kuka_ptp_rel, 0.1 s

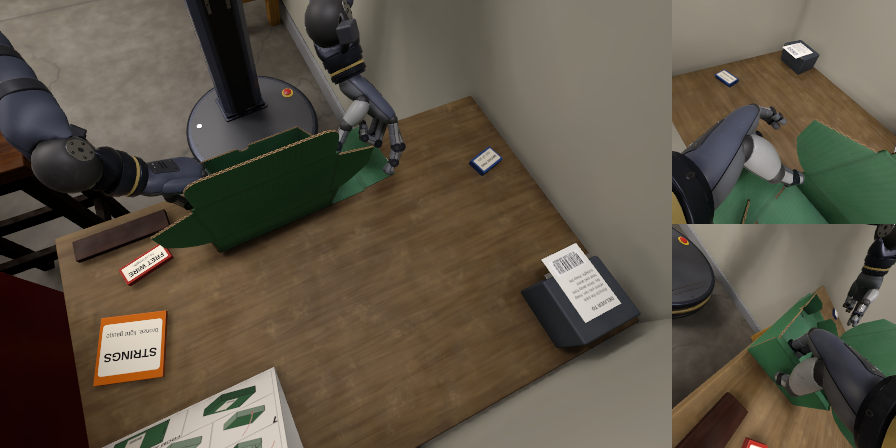R joints 60 37 -86 47 126 -60 -116, 595 -261 39, 23 5 -97, -20 98 0, 4, tips 14 36 123, 23 57 124, 5 53 124, -10 43 56, -22 42 51. L joints 33 -1 -35 69 -16 -60 119, 694 20 117, 55 -53 -65, -53 -82 22, 82, tips 15 2 125, 23 -95 125, 6 -95 125, -10 -41 66, -21 -39 59. Torso joints 803. Base. Camera 957 -207 631, -32 23 -92, 48 87 5

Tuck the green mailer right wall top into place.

R: PTP_REL {A1 -0.01, A2 -0.04, A3 0.00, A4 -0.06, A5 0.01, A6 -0.01, A7 -0.03}
R: GRIP(0.0)
L: PTP_REL {A1 -0.74, A2 1.75, A3 -0.99, A4 0.37, A5 1.24, A6 3.83, A7 -1.67}
L: GRIP(75.4)
L: SET_thumb({thumb_x 0.0, thumb_y 3.5, thumb_z -1.0})
L: SET_index({index_x 0.0, index_y -0.5, index_z -1.0})
